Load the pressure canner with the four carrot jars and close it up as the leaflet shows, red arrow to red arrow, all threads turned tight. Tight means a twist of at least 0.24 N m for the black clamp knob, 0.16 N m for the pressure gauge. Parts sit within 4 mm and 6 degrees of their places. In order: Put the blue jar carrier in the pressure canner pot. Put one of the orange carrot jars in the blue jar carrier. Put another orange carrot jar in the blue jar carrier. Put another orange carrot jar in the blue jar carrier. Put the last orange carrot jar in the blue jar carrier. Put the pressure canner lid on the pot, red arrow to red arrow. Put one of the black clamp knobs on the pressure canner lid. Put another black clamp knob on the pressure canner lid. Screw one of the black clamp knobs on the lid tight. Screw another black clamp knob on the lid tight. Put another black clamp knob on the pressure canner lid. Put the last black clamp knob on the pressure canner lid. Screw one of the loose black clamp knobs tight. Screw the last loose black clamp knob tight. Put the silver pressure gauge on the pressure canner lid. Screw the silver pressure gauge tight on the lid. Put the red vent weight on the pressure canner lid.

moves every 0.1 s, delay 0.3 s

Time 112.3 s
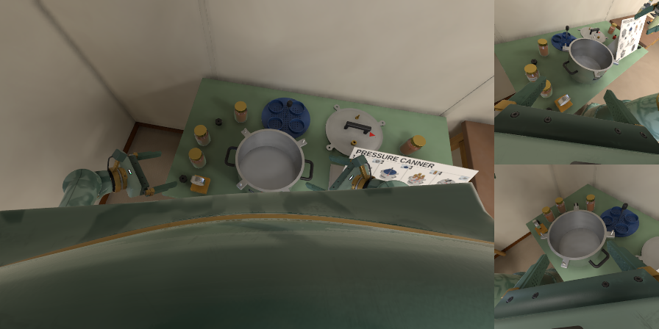C568 R557670313445563555568496574110e597600220 L439671314572556542552498415110e410606229 E496568

hold
R498499502503497498500 L500499502502503503500
R495498505507492495500 L499498505506507507500
R492498508511486490500 L498497510511512512500
R489497512516481486496 L497495513515518517495
R487496514519478484500 L496495515517521519500
R487496514520478484500 L495495514518522520495
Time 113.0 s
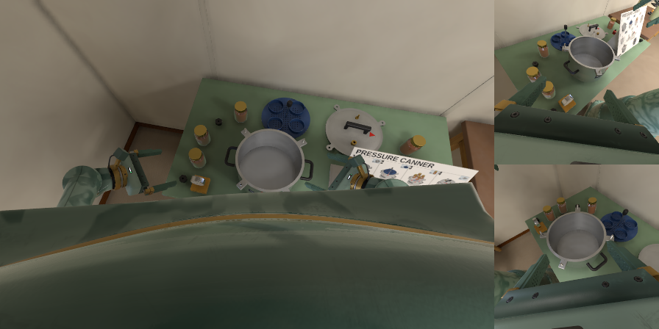C568 R555670314444562554561487578110e597600221 L438671316570558541546507411110e410606230 E496568

R488496513520478484500 L494495514519521520500
R488495512520478484495 L494495513518521519497
R489495512520478483500 L493496512518522519500
R490496512520478483500 L493495513518522519500
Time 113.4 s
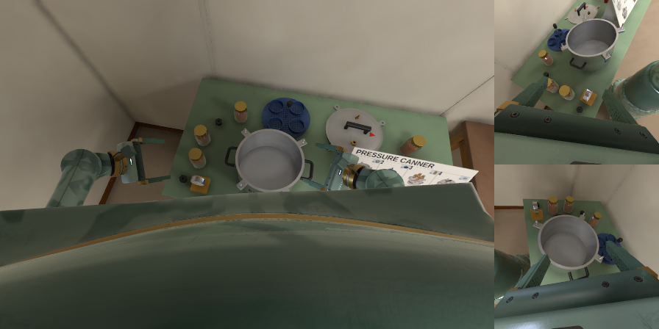C568 R550669320441561554527453584106e596602226 L436669322564567536510539409103e408605235 E496568

R490496512520478483500 L493495513518523519500
R491496512520479483496 L493496512517523519496
R491496511520479483500 L493496511517523519500
R492496510520478483500 L493496511517523518500
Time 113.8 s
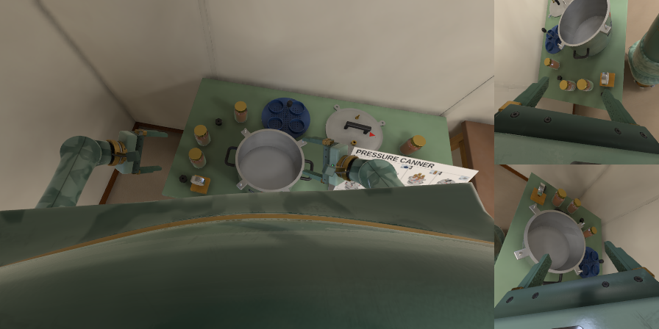C568 R545667325439560552486428567101e596603232 L434667328556575536468560426100e406604239 E496568

R493496510520479483500e498501511 L493495511516523518500
R493496510520479483496e497502511 L494496511516523519495
R493496511520478483500 L494496511516524519500
R494497510520478483500 L494496510515524518500e498499505
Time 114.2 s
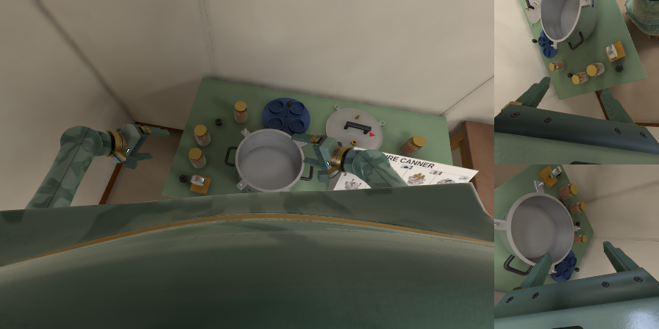C568 R542665330439561551449421533097e596603238 L430665333548580538431560461096e404603242 E496568

R495497510520479483500 L494495510515524518500
R496497510521479483495 L495496510515525519496
R496497510520479482500 L495496510515525519500
R496497509520479482500 L494495510514525519500
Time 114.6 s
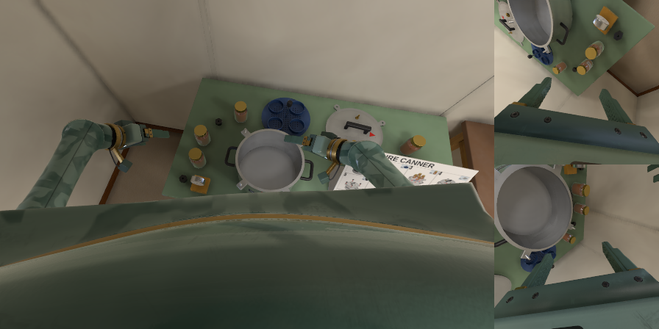C568 R539664335438561549426434490093e595604243 L428664337539582541409542502091e402602244 E496568

R498497510520479482500 L495496509513525519500
R499498510519479482496 L496496509513525519495
R499498509519479482500 L496496509513525519500
R500498509520479482500 L497496508513525519500
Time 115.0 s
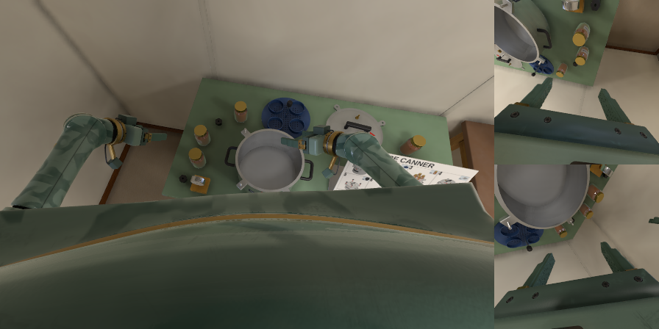C568 R537663339440563549422465449088e596603249 L426662342532583546411510544087e400600247 E496568

R501498509519479482500 L497496508512525520500
R501498510519479481496 L498496508512525520496
R502498510519479481500 L498496508512525520500
R503498509519479480500 L498496508511525521497
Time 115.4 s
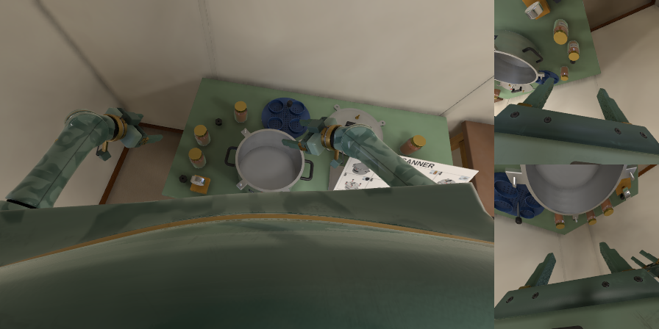C568 R537662343442565549438504422084e598601254 L424660346526582551435476572082e397598249 E496568

R504498509518480480500e502496509 L499496507511525521500
R504498510518479481495e502496510 L499496507511525521500
R505499509517479480500 L499497507510525520500
R507498510517480480500 L500497507510525521496
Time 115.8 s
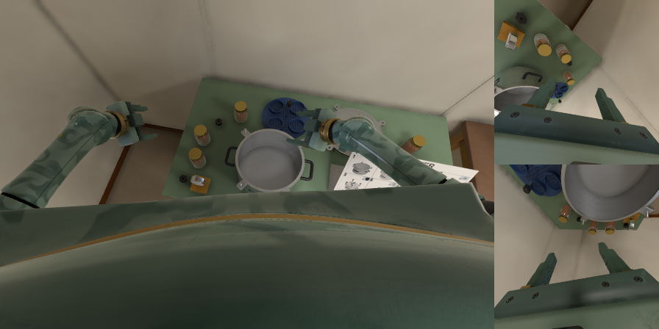C568 R538661347446568550471541414080e600599260 L423659349521580556477449583075e394595251 E496568

R508498510517480480500 L500497507510524522500
R508498510517479479496 L501497506510524522500
R509498510517479478500 L501498505509524522500e497495505
R511498510516480478500 L501498505509524522495e498495505
